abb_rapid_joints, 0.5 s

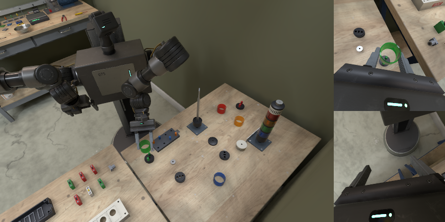R joints 129 33 -95 135 -66 57 -157, 282 -179 211, -39 0 -92, 0 100 0, 110. L joints 125 3 -119 134 -69 -33 30, 511 72 123, 72 -13 -68, -18 -98 1, 49. Torso joints 555. Base. Camera 1004 113 862, -67 11 -73, 24 97 -8
T_ROB_R: MoveAbsJ [129.4,32.7,-94.7,135.4,-65.9,56.5,-156.5], vmax, fine, tool0;
T_ROB_R: g_MoveTo 110.0;
T_ROB_L: MoveAbsJ [125.1,3.4,-118.9,134.2,-69.2,-33.3,29.9], vmax, fine, tool0;
T_ROB_L: g_MoveTo 49.2;
Set_torso [554.7];
Set_base [0.0,0.0,0.0];

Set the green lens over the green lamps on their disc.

T_ROB_L: MoveAbsJ [118.5,-0.2,-123.7,132.9,-70.4,-40.9,33.4], vmax, fine, tool0;
T_ROB_L: g_MoveTo 45.4;
Set_base [-0.3,0.0,0.0];
